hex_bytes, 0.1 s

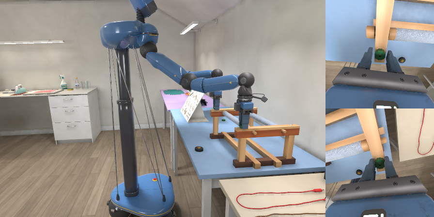R 391 328 984, 1 100 0, 0 0 -100, 29. L 356 329 1384, 1 100 0, -2 0 -100, 41. Base. Camera 1371, -1 23 97, 100 3 0

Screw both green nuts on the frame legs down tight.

800800800800800800C117F78007F77FD80180D911800800800
